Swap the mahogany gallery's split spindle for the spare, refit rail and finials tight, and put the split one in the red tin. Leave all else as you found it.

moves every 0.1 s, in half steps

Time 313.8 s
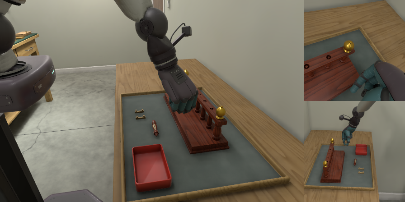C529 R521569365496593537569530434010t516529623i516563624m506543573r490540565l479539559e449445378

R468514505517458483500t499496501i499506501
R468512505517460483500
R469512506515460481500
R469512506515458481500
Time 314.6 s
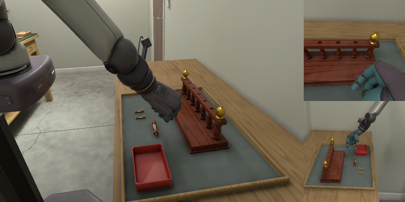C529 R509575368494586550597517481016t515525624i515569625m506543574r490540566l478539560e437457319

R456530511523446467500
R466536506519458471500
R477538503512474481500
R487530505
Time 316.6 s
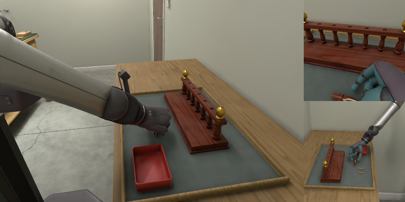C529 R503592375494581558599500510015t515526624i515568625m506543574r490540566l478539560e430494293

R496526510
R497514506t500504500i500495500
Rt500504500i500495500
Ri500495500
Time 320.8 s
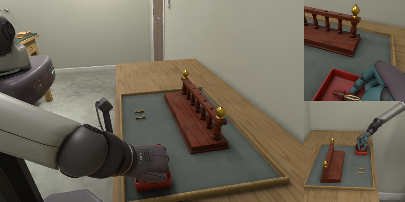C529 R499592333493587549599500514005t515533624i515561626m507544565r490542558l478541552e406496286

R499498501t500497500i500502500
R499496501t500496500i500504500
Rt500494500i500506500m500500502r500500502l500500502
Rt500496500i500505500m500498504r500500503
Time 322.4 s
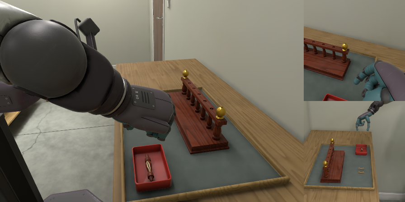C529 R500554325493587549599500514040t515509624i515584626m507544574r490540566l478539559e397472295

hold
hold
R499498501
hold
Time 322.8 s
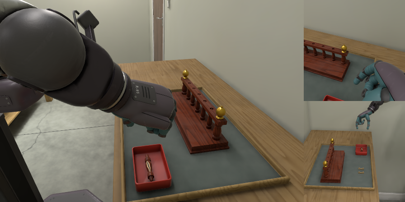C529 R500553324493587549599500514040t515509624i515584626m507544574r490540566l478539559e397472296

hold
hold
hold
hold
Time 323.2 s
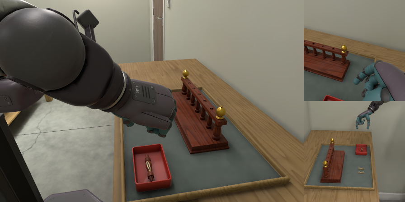C529 R500552324493587549599500514040t515509624i515584626m507544574r490540566l478539559e397471296

done
